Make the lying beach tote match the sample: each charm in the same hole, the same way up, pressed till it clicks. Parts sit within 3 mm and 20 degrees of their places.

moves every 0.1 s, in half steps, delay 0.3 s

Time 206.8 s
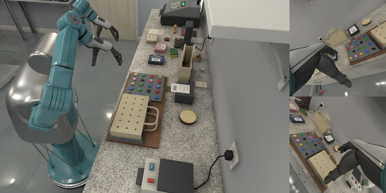C546 R459616423500600500599500515096t515488623i521606624m504606625e429604355 L446631502500600500401500486096t515512623i521394624m504394625e392620554

hold
R500502500
Re499496497 L500502500e499496502
Re500492493 Le495492504
Re501486491 L500502500e492488505
R500502500e499484490 Le491486506
Re498480487 Le490482508
Re498476487 Le489478507
Re498474487 Le488476509
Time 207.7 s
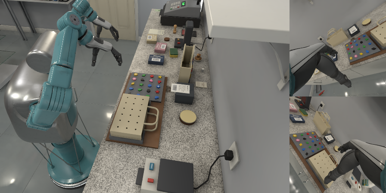C546 R459616423500600500599500515096t515488623i521606624m504606625e429602354 L446631502500600500401500485096t515512623i521394624m504394625e390618555

Re498474487 Le488476509
R502502501e497472489 Le487474506
Re497474489 Le487474506
Re497474489 Le490476505
R500500500e499474490 L500500500e490476505
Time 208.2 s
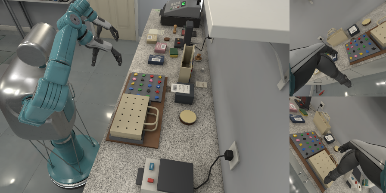C546 R459617423500600500599500515096t515488623i521606624m504606625e428595351 L446631502500600500401500485096t515512623i521394624m504394625e387611556

Re498476492 Le492476505
Re497480493 Le492480505
R500498500e499484495 L500498500e493484503
Re499488497 Le496488502
hold
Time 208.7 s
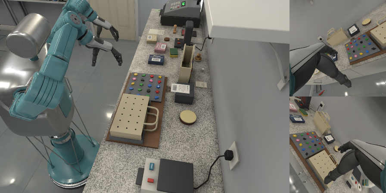C546 R459617423500600500599500515096t515488623i521606624m504606625e428588348 L446631502500600500401500486096t515512623i521394624m504394625e384605558

hold
hold
hold
hold
hold
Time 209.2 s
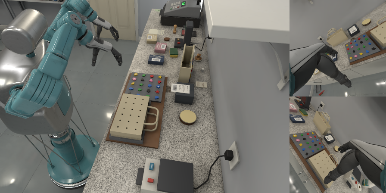C546 R459617423500600500599500515096t515488623i521606624m504606625e428587348 L446631502500600500401500485096t515512623i521394624m504394625e384604558

B500501499
B503505492
B510512478
B517520463
B522528450
B527533440
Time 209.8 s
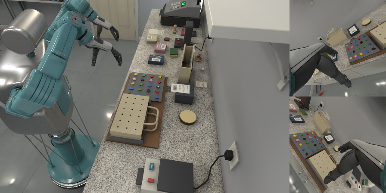C546 R459616422500600500599500513096t515488623i521606624m504606625e426587348 L448631501500600500401500487096t515512623i521394624m504394625e389603560

B531537434
B532538431
B531537431
B529535436
B525531444
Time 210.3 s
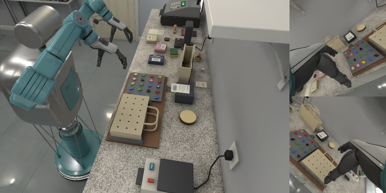C546 R467616417500600500600500491096t515488623i521606624m504606625e419587353 L473631497500600500400500509096t515512623i521394624m504394625e431603567

B520525455
B514517468
B507509483
hold
hold
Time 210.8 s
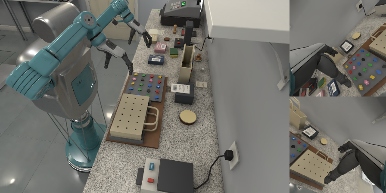C546 R475617411500600500595500470096t515488623i521606624m504606625e413587358 L497631488500600500405500530096t515512623i521394624m504394625e467603565

hold
hold
hold
hold
hold
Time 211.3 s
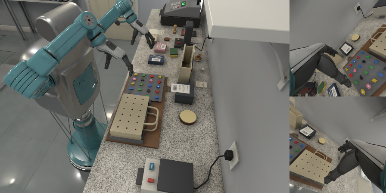C546 R474616410500600500595500468096t515488623i521606624m504606625e413587358 L498631486500600500405500532096t515512623i521394624m504394625e468603565

L532504512
L566508526500498500500
L587510534500496500500
L590510536
L592510537500498500500
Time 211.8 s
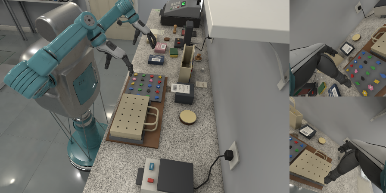C546 R474616410500600500595500468096t515488623i521606624m504606625e413587358 L505632489500600500405500531096t515512623i521394624m504394625e469606566

L592510537501496498500
L593510535e510506492
L593510535499496497500e513502487
L593508535
L593508535500498500500
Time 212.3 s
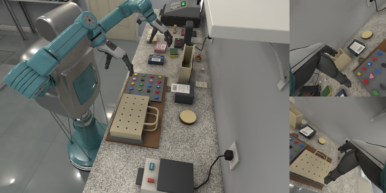C546 R474617410500600500595500468096t515488623i521606624m504606625e413587358 L530635499499600500404499529096t515512623i521394624m504394625e472610565

L593510535500496500500
L593510535
L593508535499498497500
L591508534499496497500
L585508530
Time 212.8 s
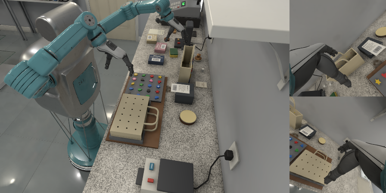C546 R475617410500600500595500468096t515488623i521606624m504606625e413586358 L555637509499600500403499526096t515512623i521394624m504394625e478612558

L572506525501498498500
L541504513
hold
L501498498
hold
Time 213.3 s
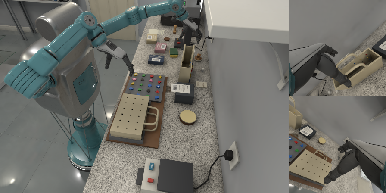C546 R475617410500600500595500468096t515488623i521606624m504606625e413586358 L574640516499600500403499524096t515512623i521394624m504394625e486613543

L501504498
L500532496501498498500
L499564495e495524532
L499576497498498499500e497526531
L500568500
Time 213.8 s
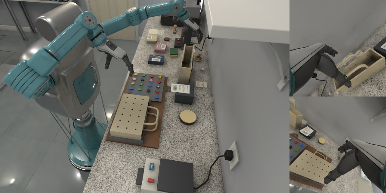C546 R474616410500600500595500468096t515488623i521606624m504606625e413586358 L575642516500600500403500523096t515512623i521394624m504394625e486614544

L500540500500500500500
hold
hold
hold
L500500500t500498501i500502501m500503500
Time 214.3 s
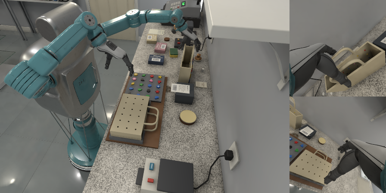C546 R474616410500600500595500468096t515488623i521606624m504606625e413586358 L575655516501600500403501522096t515512623i521394624m504394625e485619549

Lt500496501i500505501m500505500
Lt500496501m500505500
Lt500494501i500506500m500505500
Lt500494500i500505500m500505500
Lt500495500i500505500m500505500
Lt500496500i500505500m500505500
Lt500495500i500505500m500505500
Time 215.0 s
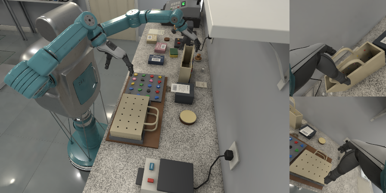C546 R474616410500600500595500468096t515488623i521606624m504606625e413586358 L575655515501600500403501522088t516505625i521403625m504401625e485619549

Lt500495500i500505500m500505500
Lt500495500i500501500m500505500
Lt500495500m500505500
Lt500495500m500501500
Lt500495500m500499500
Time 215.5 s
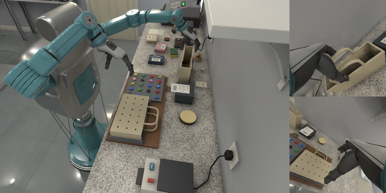C546 R475617410500600500595500468096t515488623i521606624m504606625e413586358 L575655515501600500403501522073t516497624i521408625m504408625e485619549

Lt500496500m500499500
Lt500496500
Lt500496500
Lt500496500
Lt500496500
hold
Lt499497500
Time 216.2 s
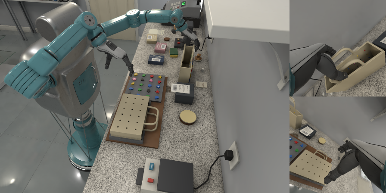C546 R474616410500600500595500468096t515488623i521606624m504606625e413586358 L575655515501600500403501522065t516488624i521408625m504408625e485619549

Lt499497500
hold
Lt500502500
Lt501491499i500509501m500505500
Lt502478496i500517500m500509499
Lt502468492i499523499m500512499
Lt502471493m500512499
Lt502472493i499524498m500514499
R500502500 L498494499i500525498
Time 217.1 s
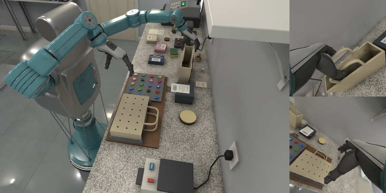C546 R475617410500600500595500468096t515488623i521606624m504606625e413586358 L575655515501600500403501522057t516481624i521410625m504409625e485619549

R502506504501496498500 L498474499
R506514509502494497500 L498448499
R510518511505492496500 L499416497
R513522510506490494500 L495400497
R513526513506486494500 L474408489
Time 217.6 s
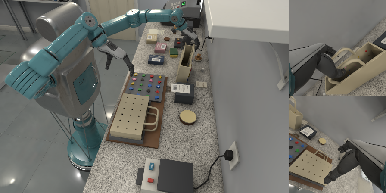C546 R475618411501600501596499471096t515488623i521606624m504606625e413587357 L575651516501600500403501523053t516479623i521411625m504410626e485618548

R514528516504486493500 L452432483
R514528516505486491500 L448464482500506500500e474478538
R516530517507486492500 L452486483500516500500e479492539
R517530515506486494500 L460498485500526500500e488504532
R517530515506486494500 L466498486499534502500
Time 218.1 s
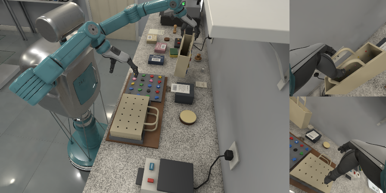C546 R479625415506600506598495482096t515488623i521606624m504606625e415592354 L567632512501600500403501524053t516479623i521411625m504410626e482609548

R516530517507486492500 L468498488499536502500
R514528516507486492500 L466496486500538500500
R515528514506486494500 L466496486500538500500
R517530515504486493500 L466496486500536500500
R517530515505486491500 L468498488499536502500t501476494m500513498
